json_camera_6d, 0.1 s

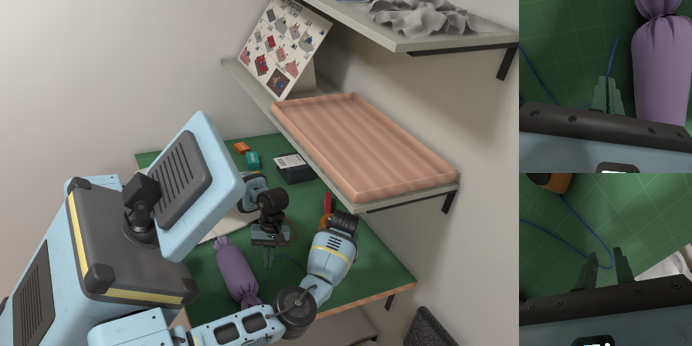R 220 296 1328, -5 74 67, 99 10 -4, 26. L 25 272 1312, -6 93 36, -100 -5 -5, 2. Base. Camera 1861, 7 -81 -58
{"right": {"position": [0.220, 0.296, 1.328], "rotation": [0.095, -0.660, 0.746, 0.994, 0.103, -0.036], "gripper": 0.026}, "left": {"position": [0.025, 0.272, 1.312], "rotation": [0.028, 0.367, -0.930, -0.998, -0.047, -0.048], "gripper": 0.002}, "base": [0.000, 0.000, 0.000]}

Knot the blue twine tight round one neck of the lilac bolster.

{"right": {"position": [0.219, 0.310, 1.337], "rotation": [0.095, -0.653, 0.751, 0.994, 0.105, -0.035], "gripper": 0.026}, "left": {"position": [0.025, 0.272, 1.312], "rotation": [0.028, 0.367, -0.930, -0.998, -0.047, -0.049], "gripper": 0.000}, "base": [0.000, 0.000, 0.000]}
